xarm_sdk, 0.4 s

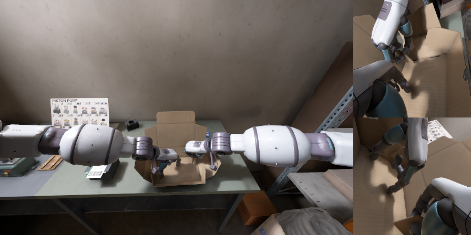R 680 -98 46, 31 -7 -95, 46 88 8, 0, tips 21 47 133, 28 64 136, 9 57 76. L 612 38 22, 0 0 -100, -62 79 0, 57, tips 24 -6 153, 23 -112 154, 8 -54 93. Base. Head 0 33. Camera 209 1 622, 84 0 -54, 0 -100 0
right.set_servo_cartesian([680.2, -98.0, 46.3, 174.9, 17.7, 150.7])
right.set_gripper_position(0)
right.move_thumb(21.3, 46.8, 132.7)
right.move_index(28.4, 63.9, 136.0)
right.move_middle(9.1, 56.7, 76.0)
left.set_servo_cartesian([612.3, 37.6, 21.9, 179.9, 0.0, -141.8])
left.set_gripper_position(408)
left.move_thumb(24.0, -5.8, 153.0)
left.move_index(22.7, -112.2, 154.1)
left.move_middle(8.5, -54.3, 92.6)
base.move(0.0, 0.0, 0.0)
head.move(0.0, 33.0)

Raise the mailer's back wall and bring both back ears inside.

right.set_servo_cartesian([727.2, -103.7, 36.0, 175.2, 17.2, 147.7])
right.move_thumb(26.3, 61.3, 125.7)
right.move_index(30.8, 49.9, 125.9)
right.move_middle(9.0, 55.3, 79.0)
left.set_servo_cartesian([664.2, 39.0, 14.1, 179.3, 0.4, -144.6])
left.set_gripper_position(254)
left.move_thumb(22.4, -23.9, 153.1)
left.move_index(22.4, -93.0, 154.8)
left.move_middle(8.5, -54.3, 88.6)
base.move(-0.2, 0.0, 0.0)
